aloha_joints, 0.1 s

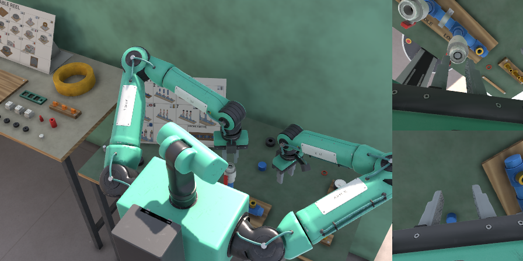R joints 119 40 -120 121 -77 70 5, 480 -163 139, 1 0 -100, -93 37 0, 46. L joints 123 20 -95 122 -60 80 -53, 362 5 267, -1 0 -100, 49 -87 -1, 25. Torso joints 546. Base. Camera -550 -434 1443, 59 37 -71, 49 -87 -5
[2.141, 0.354, -1.657, 2.133, -1.047, 1.400, -0.916, 0.23, 2.072, 0.693, -2.095, 2.113, -1.336, 1.220, 0.088, 0.42, 0.546, 0.000, 0.000, 0.000]

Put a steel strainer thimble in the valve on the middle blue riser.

[2.140, 0.362, -1.657, 2.138, -1.048, 1.399, -0.918, 0.23, 2.072, 0.685, -2.093, 2.112, -1.334, 1.221, 0.093, 0.42, 0.546, 0.000, 0.009, 0.000]
